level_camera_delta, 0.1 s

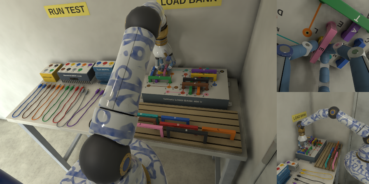R 40 566 775, 3 100 1, -95 3 30, 10, tips 0 -18 145, 8 8 143, -6 8 145. Base. Camera 645, -12 67 73, 99 17 0

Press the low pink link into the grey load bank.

R501498501500500500504t500498499i502500500m498500499 B500500500
